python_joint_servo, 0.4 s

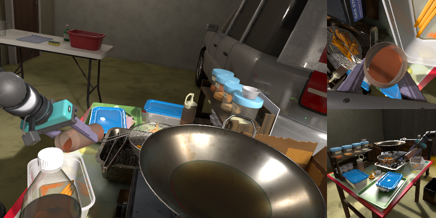R joints 28 86 55 45 -77 -126, 682 -131 167, 48 53 -70, -86 14 -48, 60. Torso joints 600. Camera 820 -769 565, 11 92 -38, 99 -5 16
arm.servo_j([0.495, 1.494, 0.055, 0.789, -1.346, -2.200])
arm.gripper.move(0.060)
torso.move(0.600)

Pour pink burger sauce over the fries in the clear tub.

arm.servo_j([0.508, 1.480, 0.051, 0.812, -1.339, -2.196])
arm.gripper.move(0.050)
